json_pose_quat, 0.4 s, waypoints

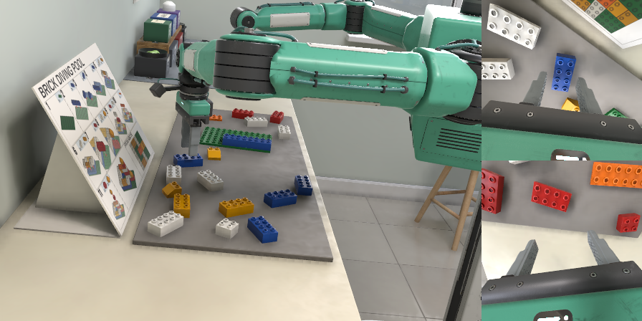R 643 -384 89, 0 0 -100, 85 53 0, 78. L 626 104 57, 0 0 -100, 60 -80 0, 46. Base. Camera 239 1288 523, 20 -91 -37, -96 -25 10
{"right": {"position": [0.643, -0.384, 0.089], "rotation": [0.000, -0.485, -0.874, 0.002], "gripper": 0.078}, "left": {"position": [0.626, 0.104, 0.057], "rotation": [0.002, 0.948, 0.319, 0.000], "gripper": 0.046}, "base": [0.000, 0.000, 0.000]}

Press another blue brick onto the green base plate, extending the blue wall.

{"right": {"position": [0.643, -0.385, 0.089]}, "left": {"position": [0.626, 0.103, 0.053], "rotation": [0.001, 0.948, 0.317, 0.001]}}
